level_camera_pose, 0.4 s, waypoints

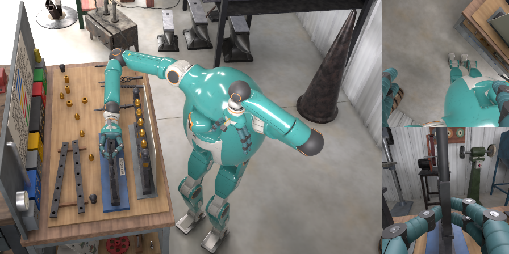R -252 1405 1123, 10 15 -98, -100 0 -10, 5, tips 0 -10 144, 12 11 146, -12 12 146. L 211 1170 1031, 0 100 0, -78 0 63, 126, tips 0 75 145, 12 -74 147, -12 -74 147. Base. Camera 2446, 4 73 68, 100 -6 0
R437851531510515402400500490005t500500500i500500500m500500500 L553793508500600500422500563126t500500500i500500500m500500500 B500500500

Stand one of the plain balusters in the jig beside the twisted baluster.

R437854531510515402400500490000t500538471i500465478m500467480
